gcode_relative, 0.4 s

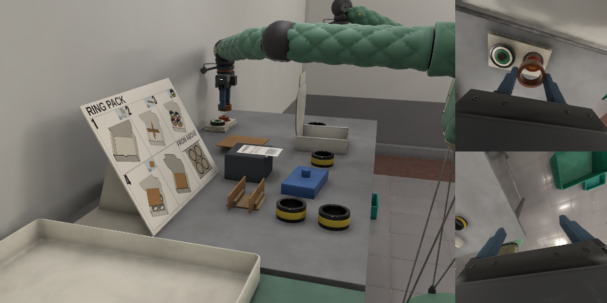R 626 -553 249, 0 0 -100, 0 -100 0, 110. L 965 -103 88, 0 0 -100, 14 -99 0, 52. Base. Camera 200 1559 457, 39 -87 -29, -91 -41 1

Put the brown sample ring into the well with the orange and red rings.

T2 G91 G1 X5.3 Y-3.5 Z-17.4 A0.0 B0.0 C0.0 S44.4
